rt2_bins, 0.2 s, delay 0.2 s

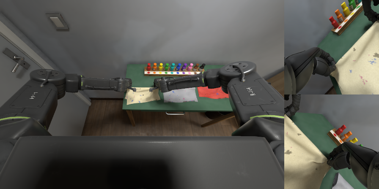R 527 -103 834, 0 0 -100, 99 14 0, 0, tips 14 37 103, 19 48 105, 4 45 104, -8 36 47, -18 35 42. L 527 95 834, 0 0 -100, -99 15 0, 0, tips 14 -39 101, 19 -49 105, 5 -46 103, -8 -36 47, -18 -35 43. Base. Head 0 62. Camera 119 0 1493, 47 0 -88, 0 -100 0

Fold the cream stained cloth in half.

0 136 129 123 128 128 128 255 128 128 128 128 128 128 128 128 128 128 128 128 128 128 128 136 128 123 128 128 128 255 128 128 128 128 128 128 128 128 128 128 128 128 128 128 128 128 128 128 128 128
